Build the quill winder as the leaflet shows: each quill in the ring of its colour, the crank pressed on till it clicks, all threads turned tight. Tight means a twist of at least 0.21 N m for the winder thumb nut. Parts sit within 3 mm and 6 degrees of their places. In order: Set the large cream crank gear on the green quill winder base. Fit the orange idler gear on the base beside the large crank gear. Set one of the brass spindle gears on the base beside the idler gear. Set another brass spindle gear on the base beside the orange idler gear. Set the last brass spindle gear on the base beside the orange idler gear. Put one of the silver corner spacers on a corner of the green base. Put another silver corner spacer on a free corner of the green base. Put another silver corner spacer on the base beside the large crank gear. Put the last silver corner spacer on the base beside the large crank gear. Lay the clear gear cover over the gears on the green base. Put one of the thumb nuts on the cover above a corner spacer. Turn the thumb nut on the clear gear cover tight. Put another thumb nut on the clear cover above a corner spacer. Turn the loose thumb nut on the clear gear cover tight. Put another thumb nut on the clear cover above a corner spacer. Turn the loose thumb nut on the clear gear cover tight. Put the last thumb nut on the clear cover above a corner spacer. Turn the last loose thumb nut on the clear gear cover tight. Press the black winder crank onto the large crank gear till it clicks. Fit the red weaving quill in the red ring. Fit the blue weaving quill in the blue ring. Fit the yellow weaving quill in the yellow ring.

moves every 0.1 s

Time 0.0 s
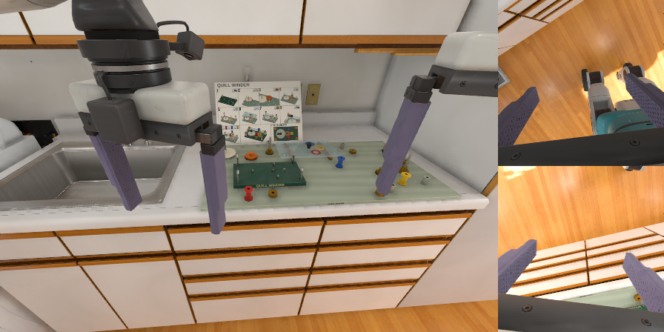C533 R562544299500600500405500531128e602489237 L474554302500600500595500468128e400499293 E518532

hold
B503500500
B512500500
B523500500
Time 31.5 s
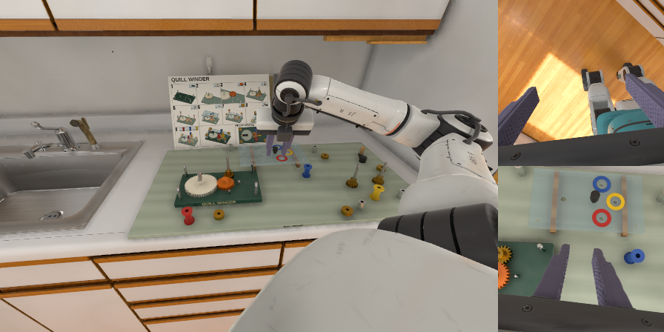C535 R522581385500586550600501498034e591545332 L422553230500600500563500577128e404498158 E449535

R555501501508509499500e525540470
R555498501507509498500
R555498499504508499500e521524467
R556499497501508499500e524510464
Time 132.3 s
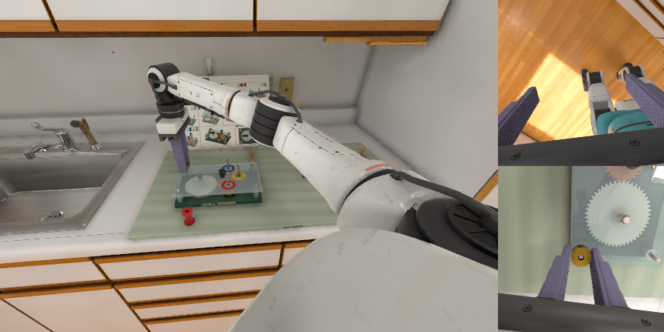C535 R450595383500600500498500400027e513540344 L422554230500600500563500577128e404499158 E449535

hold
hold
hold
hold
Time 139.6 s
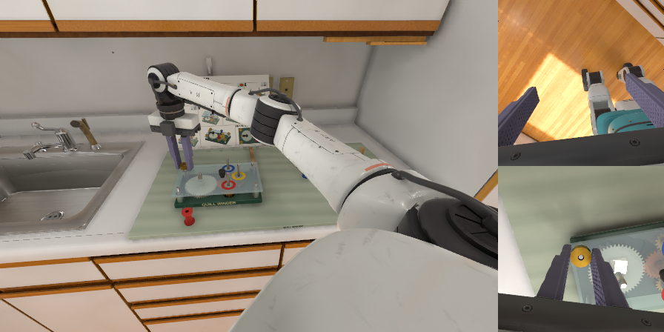C535 R450595383500600500597500476029e514539344 L422554230500600500563500577128e404499158 E449535

hold
hold
R500500500500501500513
hold
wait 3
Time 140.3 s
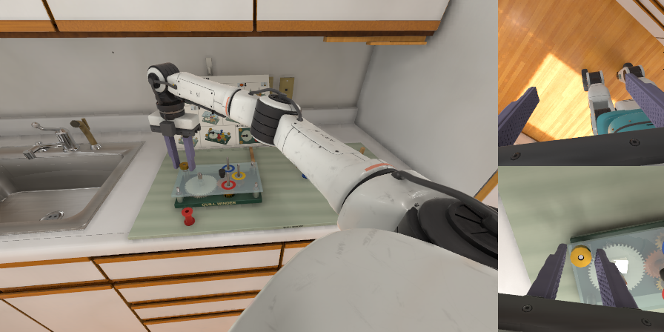C535 R450595383500600500597500475042e514539344 L422554230500600500563500577128e404499158 E449535

hold
R503494502
R509484505502499500500
R521481511505498499500
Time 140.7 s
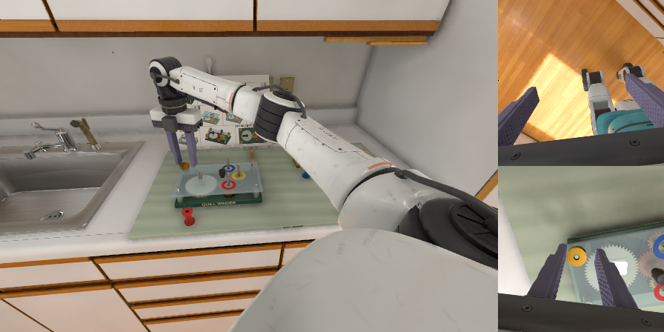C535 R453590385500600503597501476042e515538345 L422554230500600500563500577128e404499158 E449535

R537487518509496498500
R548495523511495497500
R552500524510494498500e553499509
R551502523508494498500
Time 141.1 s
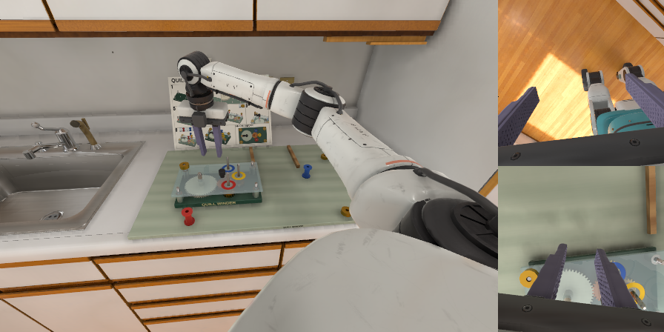C535 R474588395503598518599500483042e535537349 L422554230500600500563500577128e404499158 E449535

R551502521506494499500
R551503519505494499500
R552503518503494499500
R552504517501494500500
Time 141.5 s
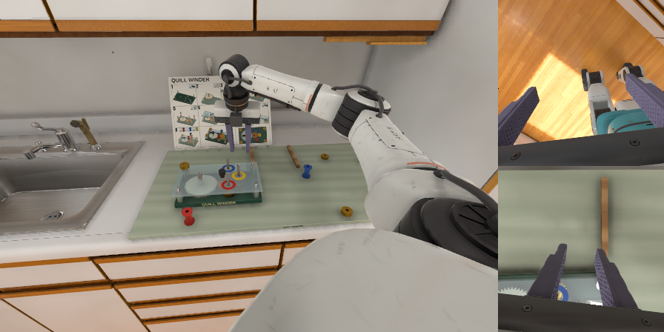C535 R497589403502597525600500493042e556539348 L422553230500600500563500577128e404499158 E449535

R551505516500494500500
R551505514499495500500
R552505514498495500500
R553505513498494499500
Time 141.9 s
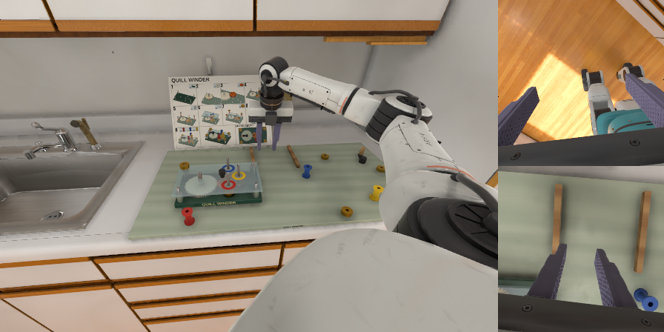C535 R520592409499597523600501501042e573540343 L422554230500600500563500577128e404499158 E449535

R552506512497494499500
R552507512496494499500
R552507511495494500500
R553507510494495500500
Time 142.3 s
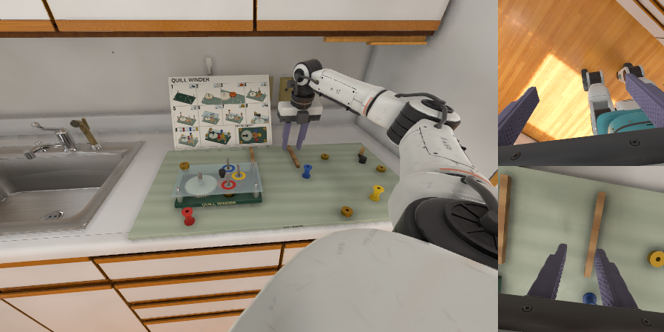C535 R543595414497599516599501511042e582540339 L422554230500600500563500577128e404499158 E449535

R553508508494495499500
R553509507493494498500
R553509506492494498500
R547508505493494498500
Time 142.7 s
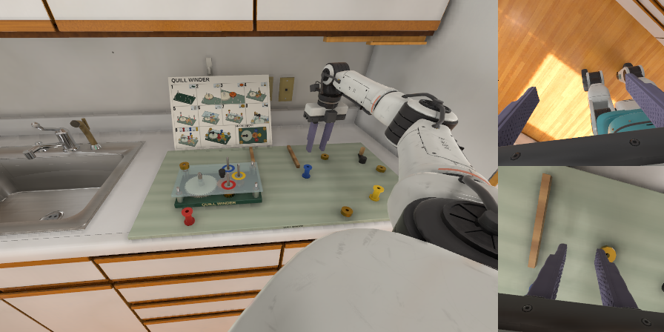C535 R567599416498600504598501519042e581540339 L422554230500600500563500577128e404499158 E449535

R538506504495496498500
R524504503497497498500
R510502502
R502500501
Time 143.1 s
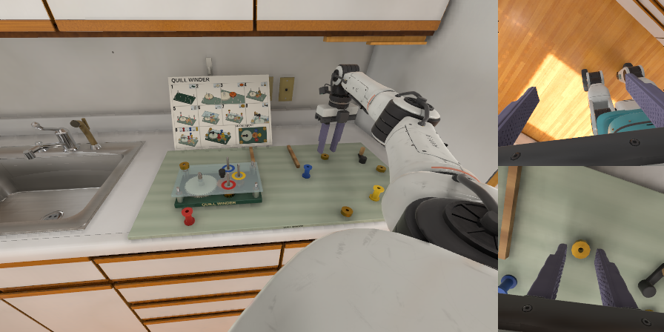C535 R575600417499600500597501523042e575540342 L422554230500600500563500577128e404498158 E449535

hold
hold
R500510500
R499518499
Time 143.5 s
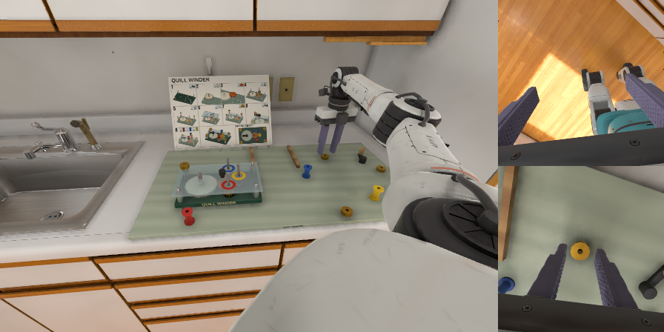C535 R575602417500600501597500522042e576541342 L422554231500600500563500577128e404498158 E449535

R499518499499500500500
R499513500
hold
R500501500
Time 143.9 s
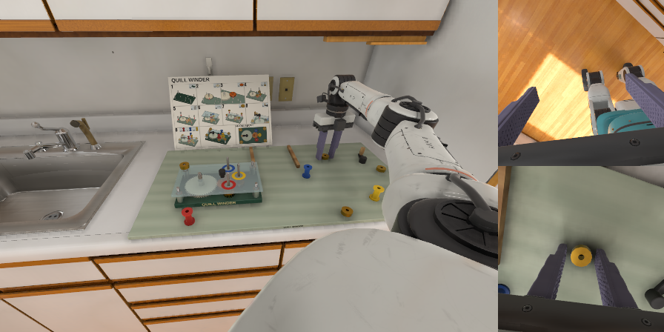C535 R575607417500600500597500523042e576542342 L422554230500600500563500577128e404498158 E449535

hold
hold
R500500500500500500460
R500500500500500500460
R500500500500500500460
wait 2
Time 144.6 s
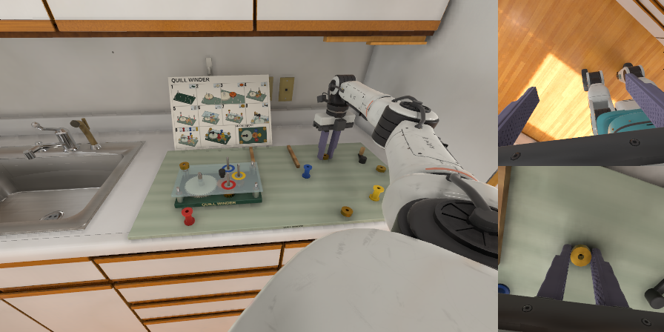C535 R575607417500600500597500522029e576542342 L422554230500600500563500577128e404498158 E449535

R500500500500500500490
R499499500500500500490
R494492498501497500490
R487485495501492500500
R479485492501487501500
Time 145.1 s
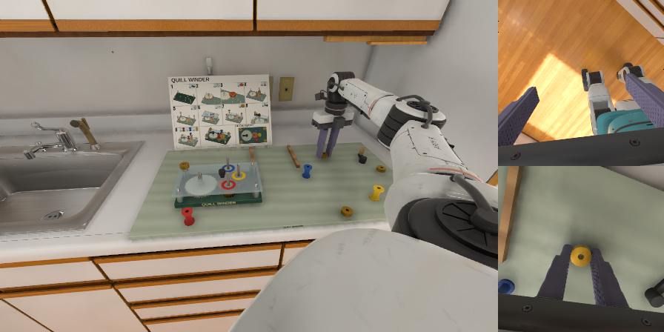C535 R572604416500600501596500528029e578541341 L422553230500600500563500577128e404498158 E449535

R472488490502483501500
R468491488502481501500
R467492487501481501500
R467493486500481501500
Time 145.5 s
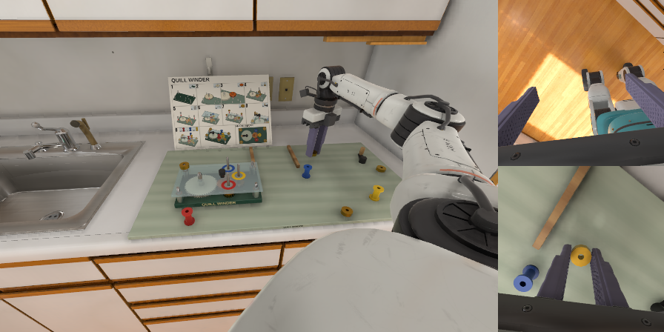C535 R559600411499600504585499553029e583541338 L422553230500600500563500577128e404498158 E449535

R466493486500481501500
R465493485500482501500
R465493484499482501500
R465494484499481500500
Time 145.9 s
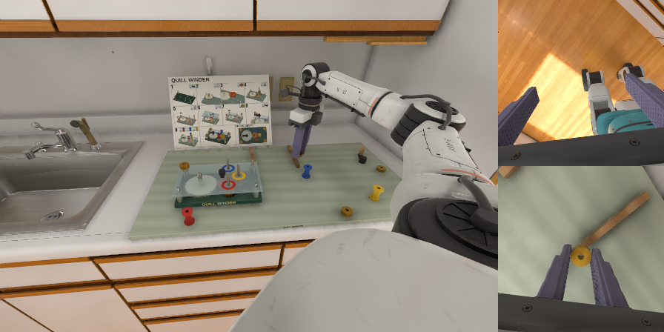C535 R544597405497600503566500575029e583541338 L422554230500600500563500577128e404498158 E449535

R465494484499481500500
R465493484499481500500e490498506
R465492484499481500500e488496506 Le500498500
R466492483500481499500
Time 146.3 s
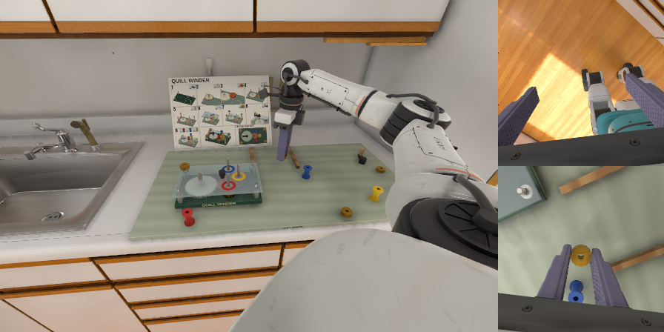C535 R528594398497600501542500591029e578541341 L422554231500600500563500577128e404499158 E449535

R467491483500481499500
R467490483499482499500
R468490483499482498500
R474493486500485498500
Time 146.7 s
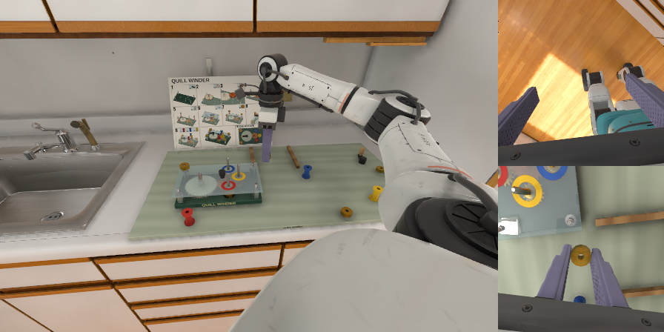C535 R514590390499600500514500599029e571540344 L422554230500600500563500577128e404499158 E449535

R481495490500489499500
R490499495499494500500
hold
R500502500
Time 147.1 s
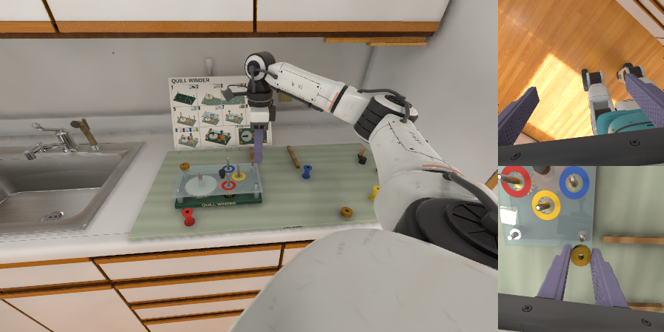C535 R508589388500600500504500600029e568540345 L422554230500600500563500577128e404499158 E449535

hold
hold
hold
R492500500
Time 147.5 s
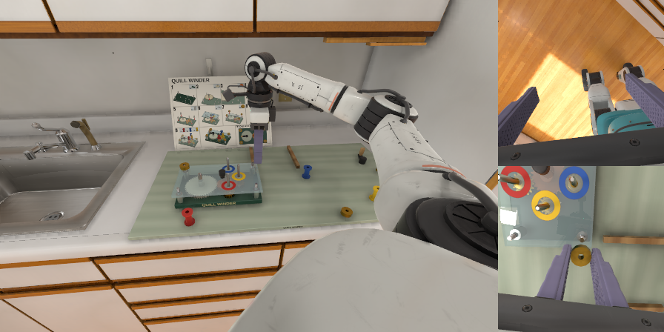C535 R508590388500600500504500600029e568540345 L422554230500600500563500577128e404499158 E449535

R485501500
R488502500
R496503500
R500505500
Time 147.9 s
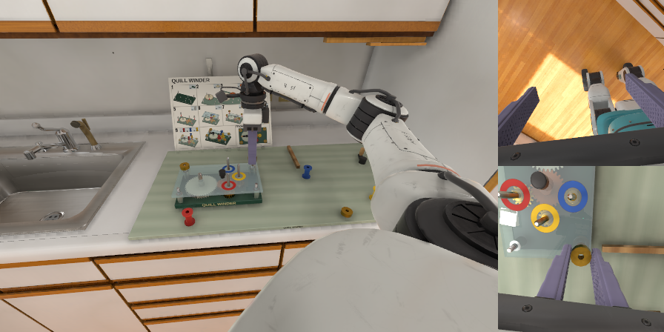C535 R504591388500600500504500600029e564540347 L422554230500600500563500577128e404499158 E449535

R501507500
R500508500
R500507500
R500504500
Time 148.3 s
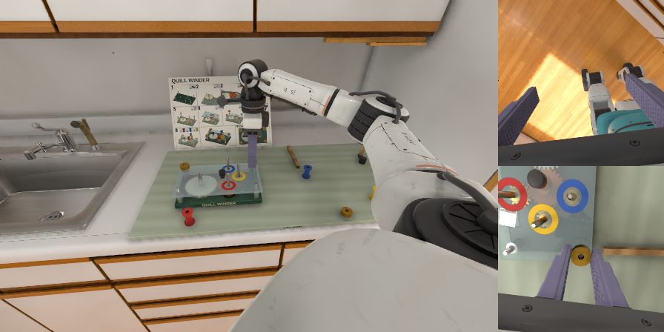C535 R504594388500600500504500600029e565541346 L422554231500600500563500577128e404499158 E449535

hold
hold
R500502500500523500500e502497499 Le501500500
R500502500500546500500
R500502500500554500500
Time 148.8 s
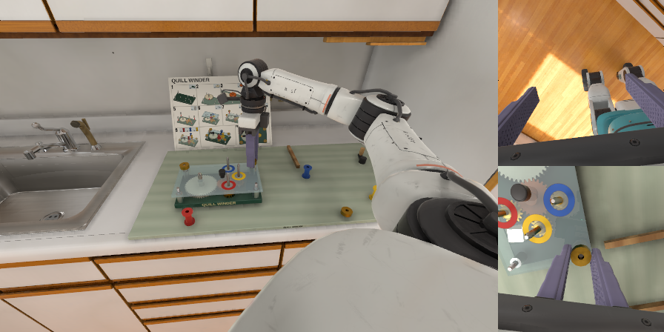C535 R504593388500600500537500593029e565540346 L422554231500600500563500577128e404498158 E449535

R500502500500554500500
R500502500500554500500
R500502500500555500500
R500502500500555500500
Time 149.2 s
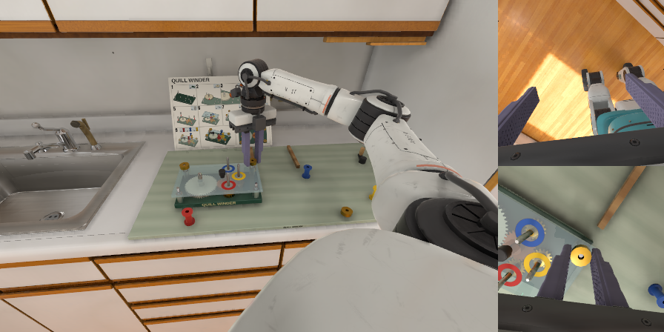C535 R504593388500600500593500537029e565541346 L422554231500600500563500577128e404498158 E449535

R500502500500555500500
R500502500500555500500e501498500 Le500500501
R500502500500555500500
R500502500500554500500
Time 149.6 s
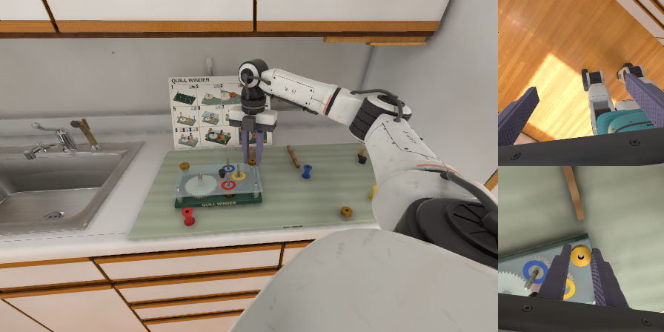C535 R504593388500600500590500457029e565540346 L422554231500600500563500577128e404498158 E449535

R500502500500554500500
R500502500500555500500
R500502500500555500500
R500502500500555500500
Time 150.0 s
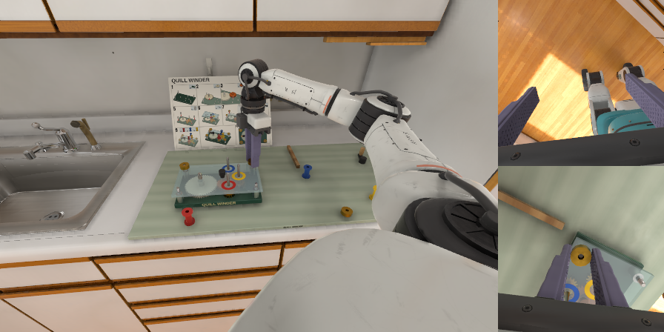C535 R504593388500600500530500405029e565541346 L422554231500600500563500577128e404498158 E449535

R500502500500551500500
R500502500500532500500e500497500 Le500500501
hold
R500502500500502500500
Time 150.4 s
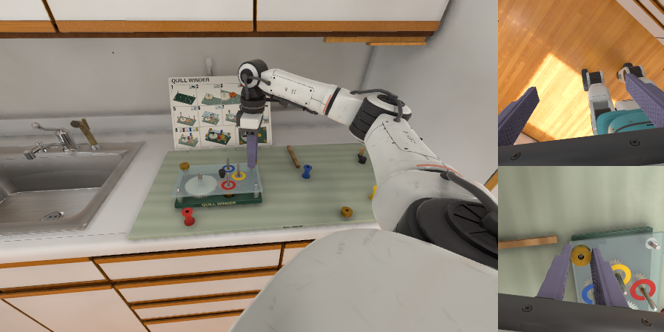C535 R504593388500600500482500402029e565540346 L422554231500600500563500577128e404498158 E449535

hold
R500502500500500500513
hold
hold
hold
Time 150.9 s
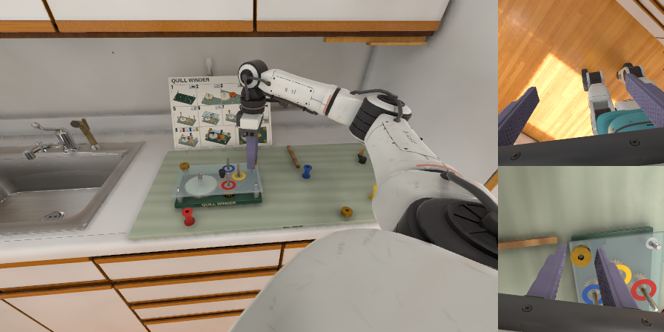C535 R504594388500600500482500402042e565540346 L422554230500600500563500577128e404498158 E449535

R500501500500497500500
R500500500500479500500
R500500500500459500500
R500500500500450500500
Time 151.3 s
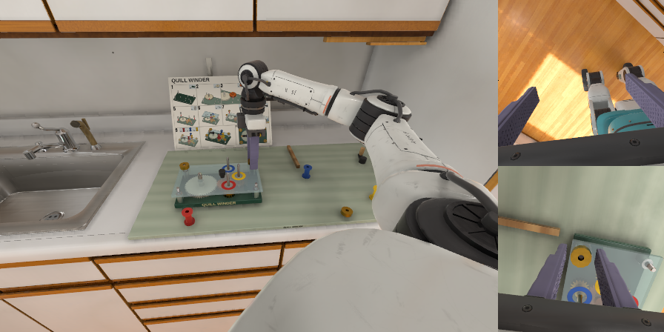C535 R504594388500600500523500403042e565540346 L422554230500600500563500577128e404498158 E449535

R500500500500448500500
R500500500500448500500
R500500500500449500500
R500500500500449500500
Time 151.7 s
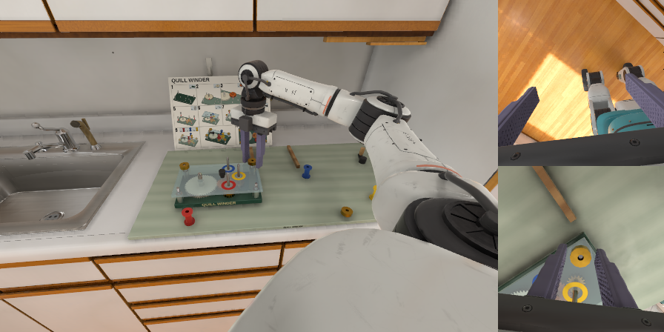C535 R504594388500600500585500447042e565541346 L422554230500600500563500577128e404498158 E449535

R500500500500448500500
R500500500500448500500
R499500500500448500500e501497500 Le500500501
R499500500500449500500
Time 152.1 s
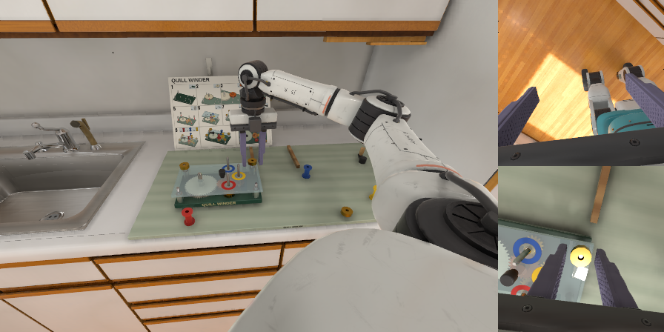C535 R504594388500600500597500523042e565540346 L422554230500600500563500577128e404498158 E449535

R500499500500449500500
R501500500500448500500
R500500500500448500500
R500500500500449500500
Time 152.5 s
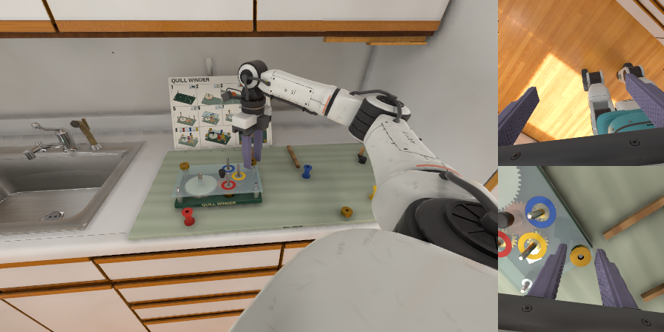C535 R504594388500600500552500585042e565540346 L422554230500600500563500577128e404498158 E449535

R500500500500449500500
R500500500500448500500
R500500500500448500500
R500500500500449500500e501497500 Le500500501
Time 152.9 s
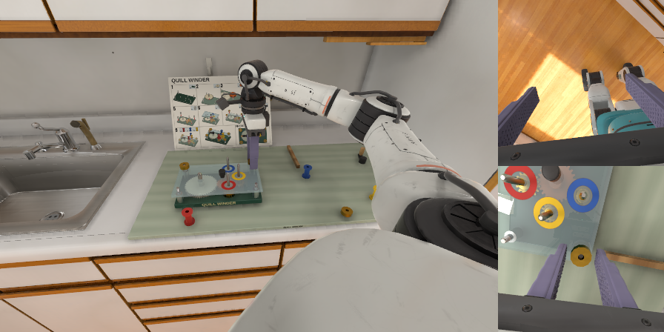C535 R504594388500600500477500597042e565541346 L422554230500600500563500577128e404498158 E449535

R500500500500449500500
R500500500499448500500
R500501500499448500500
R500500500500449500500
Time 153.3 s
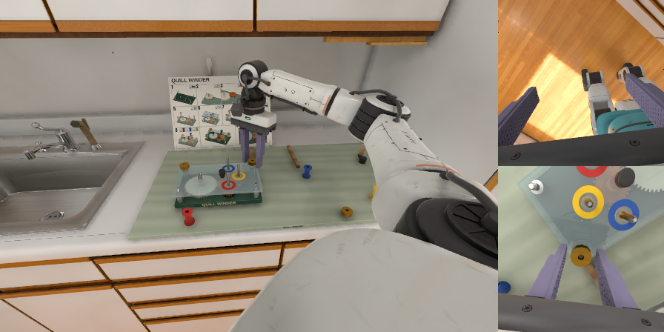C535 R504594388500600500415500552042e565540346 L422554230500600500563500577128e404498158 E449535

R500500500500449500500
R500500500500448500500
R500500500500448500500
R500500500500448500500
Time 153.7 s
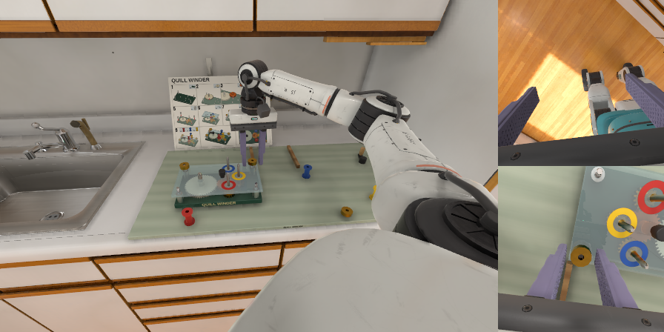C535 R504594388500600500403500477042e565541346 L422554230500600500563500577128e404498158 E449535

R500500500500452500500e501497500 Le500500501
R500500500500471500500
R500500500500490500500
hold
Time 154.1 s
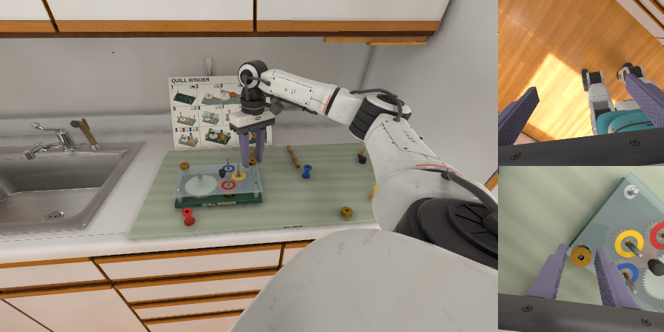C535 R504594388500600500417500444042e565540346 L422554230500600500563500577128e404498158 E449535

hold
R500500500500500500460
R500500500500500500460
R500500500500500500460
hold
R500500500500500500470
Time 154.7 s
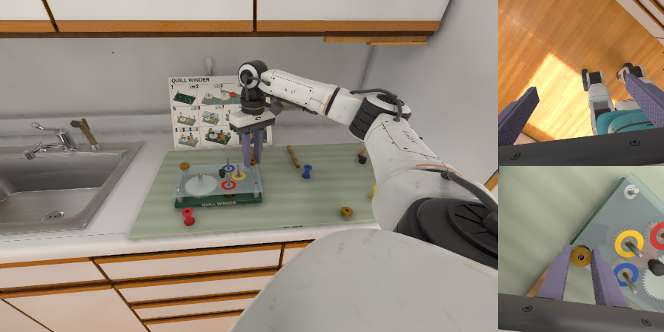C535 R504594388500600500417500443029e565540346 L422554230500600500563500577128e404499158 E449535

hold
R500500500500504500500
R500500500500522500500
R500500500500541500500
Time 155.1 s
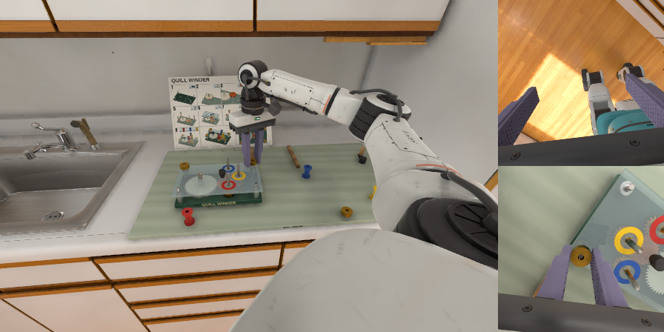C535 R504594388500600500410500456029e565540346 L422554230500600500563500577128e404499158 E449535

R500500500500550500500
R500500500500552500500
R500500500500552500500
R500500500500551500500
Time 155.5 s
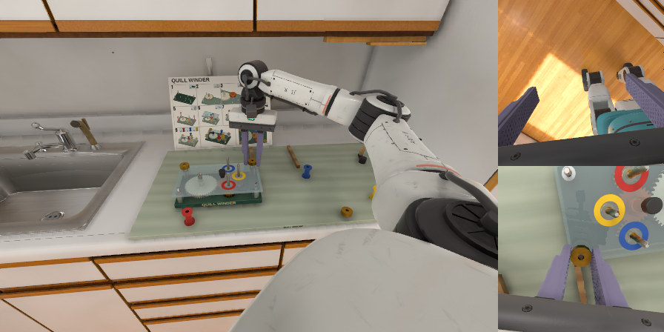C535 R504594388500600500405500531029e565540346 L422554230500600500563500577128e404499158 E449535

R500500500500551500500
R500500500500552500500e500498499
R500500500500552500500
R500500500500552500500
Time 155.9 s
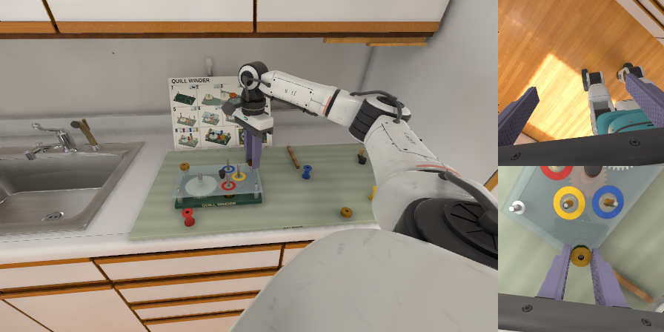C535 R504595388500600500455500589029e565541346 L422554231500600500563500577128e404499158 E449535

R500500500500552500500
R500500500500551500500
R500500500500551500500
R500500500500552500500
